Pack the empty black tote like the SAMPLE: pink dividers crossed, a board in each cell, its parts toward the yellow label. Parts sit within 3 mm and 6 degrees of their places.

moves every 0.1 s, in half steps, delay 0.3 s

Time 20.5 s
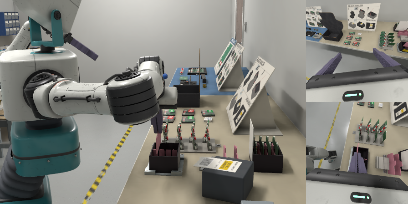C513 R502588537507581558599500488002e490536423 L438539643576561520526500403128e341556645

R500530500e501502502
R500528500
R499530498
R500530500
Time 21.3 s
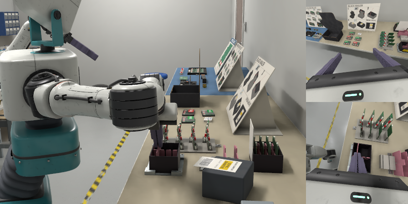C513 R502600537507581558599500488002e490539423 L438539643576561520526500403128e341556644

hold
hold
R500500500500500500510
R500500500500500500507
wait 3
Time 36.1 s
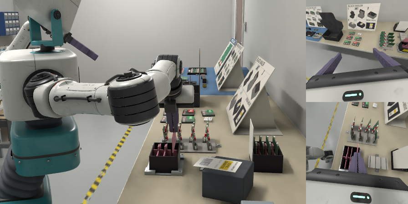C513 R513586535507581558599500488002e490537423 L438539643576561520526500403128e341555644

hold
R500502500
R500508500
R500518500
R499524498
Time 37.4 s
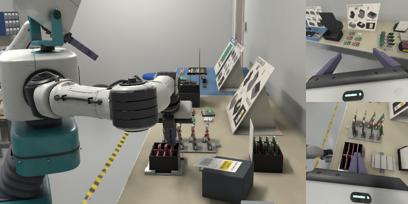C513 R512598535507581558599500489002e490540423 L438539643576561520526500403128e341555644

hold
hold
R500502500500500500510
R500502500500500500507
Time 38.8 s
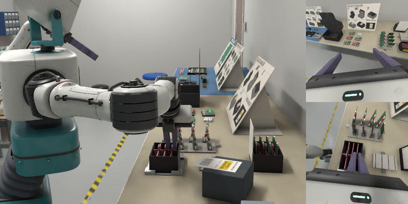C513 R512599535507581558599500488008e490541423 L438539643576561520526500403128e341555644

R500482559499500506500
R503494584502500506500
R502498596502500506500
R501498602500500507500e550480595
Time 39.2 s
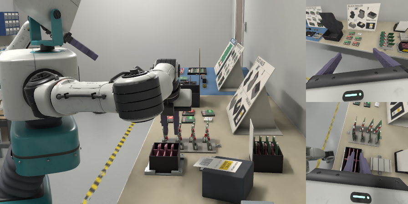C513 R512589538506581558599501488020e492536426 L438539643576561520526500403128e341555644

R499500603500500507500
R501500602502502506500
R501500602502502506500
R501500602502500506500
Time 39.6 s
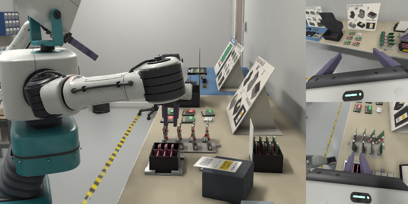C513 R512588561501582558599507489020e504532445 L438539643576561520526500403128e341555644

R502500599502500506500
R503500591502500506500
R501502570502500506500
R502508540
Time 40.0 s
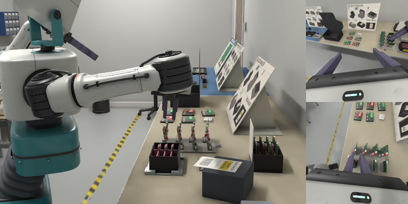C513 R512588581497582558599512488020e510532467 L438539643576561520526500403128e341555644

R503514518
R501514504
R502508499
R502502499
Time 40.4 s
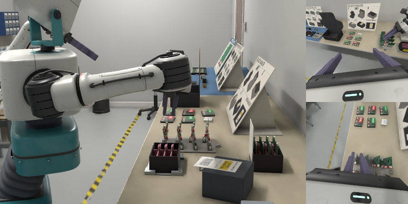C513 R512589597493581558598516489020e511534482 L438539643576561520526500403128e341555644

hold
hold
R500506500
R500512500
R497522500
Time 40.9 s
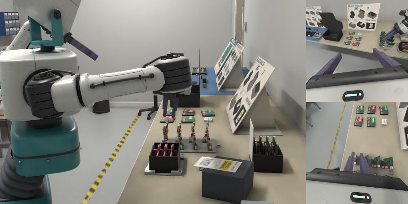C513 R512591597494581558598516488020e511535483 L438539643576561520526500403128e341555644

R496528501e500502500
R498524501e500502500
R498514501
R498506501500502500500
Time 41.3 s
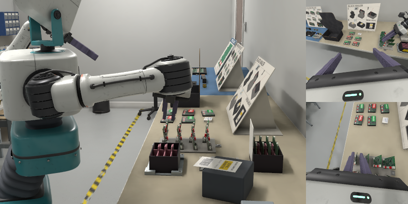C513 R512595597494581558598516489020e511536483 L438539643576561520526500403128e341555644

R499502498
R499500498500500500500
R500500500500500500480
hold
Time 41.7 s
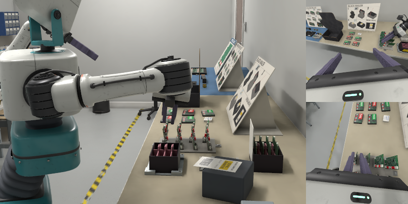C513 R512597598494581559598516488020e511536483 L438539643576561520526500403128e341555644

hold
hold
hold
hold
hold
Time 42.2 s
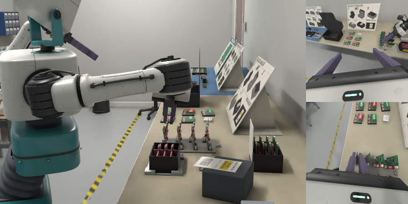C513 R512598597494581559598516488002e511536483 L438539643576561520526500403128e341555644

hold
R502488499
R504472499
R509446499
R513426498
R514422495
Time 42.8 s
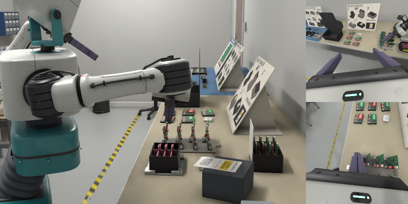C513 R511597597494581559598516488001e511536483 L438539643576561520526500403128e341555644

R510432490
R509458467499498498500
R506482439500496497500
R505494413500496497500
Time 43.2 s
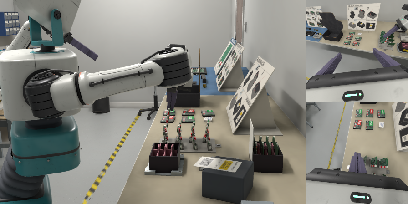C513 R514582597494581559598516488001e510530482 L438539643576561520526500403128e341555644

R504498399499496496500
R505500393498496494500
R504502392498496494500e476504400
R504502392499496496500
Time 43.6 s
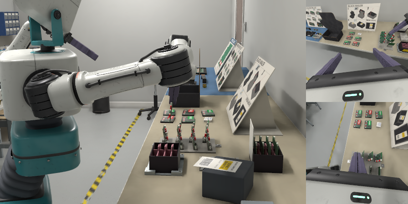C513 R516576584495581559598514489001e510529470 L438539643576561520526500403128e341556644

R505502396499496496500
R504504412498496497500
R501508433
R501520463497498500500
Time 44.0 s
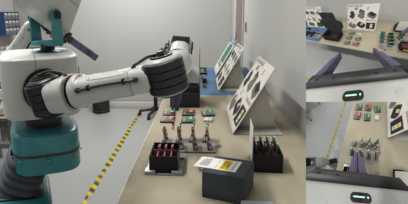C513 R517576561497581559599509492001e505530448 L438539643576561520526500403128e341556644

R502532486
R502532499
R500522500
R500510500
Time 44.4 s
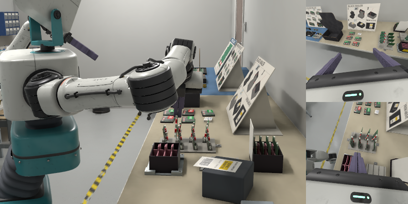C513 R517578546498581558600507494001e499534435 L438539643576561520526500403128e341556644

hold
hold
hold
R500504500
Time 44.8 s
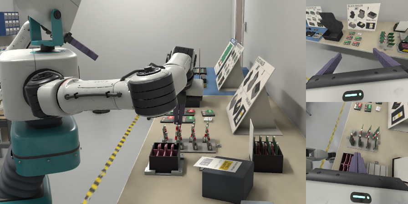C513 R518583545498582558600507494001e499536435 L438539643576561520526500403128e341555644

R500512500
R500524500
R500534500
R500538500
R500540500e498508494
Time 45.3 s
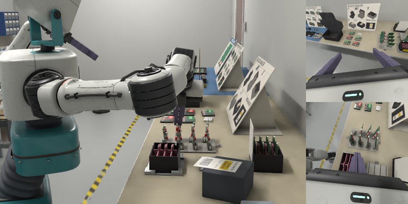C513 R518584545498582557600507494001e499536435 L438539643576561520526500403128e341555644

R500538500
R500536500
R499528498
R500514500
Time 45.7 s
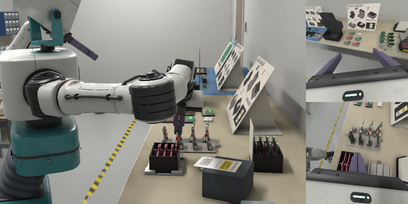C513 R518593545498582558600507494001e499539434 L438539643576561520526500403128e341555644

R500506500
hold
hold
R500502500500500500510
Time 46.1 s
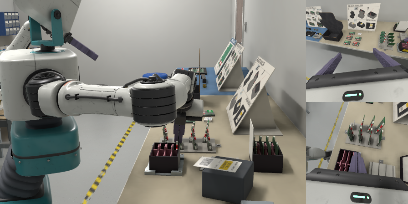C513 R518599545498582558600507494001e499541434 L438539643576561520526500403128e341555644

R500502500500500500507
hold
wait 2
R500498500
hold
